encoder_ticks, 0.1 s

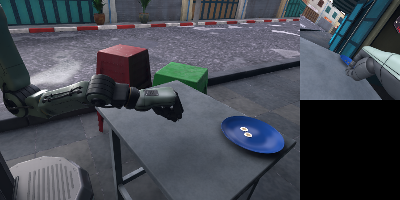R joints 47 5 110 36 -53 -31, 574 -338 769, 53 -13 -84, 78 -30 54, 0, tips 20 53 147, 22 68 150, 8 54 77, -13 52 68. Torso joints 476. Camera 260 -750 1124, 40 77 -50, 89 -45 3
2584,2100,3297,2453,1447,1696,0,20,53,147,22,68,150,8,54,77,-13,52,68,476

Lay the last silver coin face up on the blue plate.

2541,2172,3222,2333,1474,1801,0,22,68,141,25,51,144,8,54,77,-13,52,68,476
